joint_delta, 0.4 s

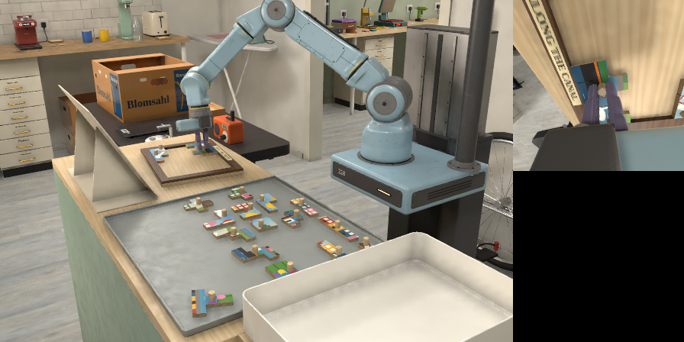R joints 55 50 19 88 -22 59 -135, 485 -358 896, 2 21 -98, 99 -14 0, 11. Torso joints 541. Base. Camera 1134 1109 1417, -46 -81 -36, -86 50 -2

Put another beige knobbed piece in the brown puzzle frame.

R500501500500500498501510 B500500500
